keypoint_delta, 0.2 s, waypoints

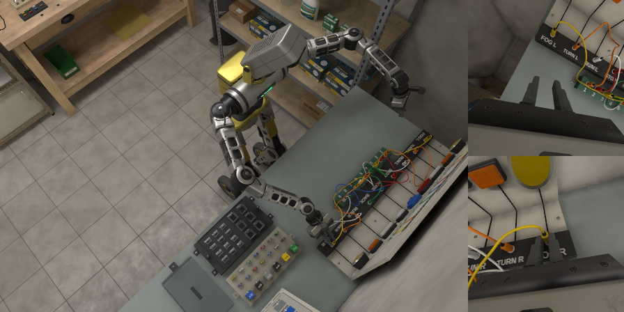R 345 1560 358, 56 60 -56, -71 0 -70, 12. L 723 1456 935, 36 91 -20, -49 0 -87, 28. Base. Camera 2469, -4 89 44, 100 5 0

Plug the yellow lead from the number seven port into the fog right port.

R500521499490503492507503509 L501501499500501500500501500 B500500500
